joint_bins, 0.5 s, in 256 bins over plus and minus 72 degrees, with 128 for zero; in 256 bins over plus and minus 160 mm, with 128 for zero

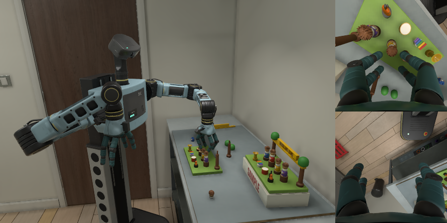R joints 118 102 -87 134 -71 115 127, 280 -371 270, 0 0 -100, 0 100 0, 112, tips 19 -66 131, 19 66 131, -19 66 131, -19 -66 131. L joints 79 37 -86 101 81 -90 43, 463 115 96, 0 0 -100, -93 37 0, 35, tips 19 25 131, 19 -25 131, -19 -25 131, -19 24 131. Torso joints 676. Base. Camera 762 -957 652, -41 86 -30, 91 42 -5

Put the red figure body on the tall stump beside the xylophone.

128 128 128 128 128 128 128 255 128 128 128 128 128 128 128 128 128 128 128 128 134 138 135 109 133 121 98 79 128 128 128 128 128 128 128 128 128 128 128 128 128 128 128 128
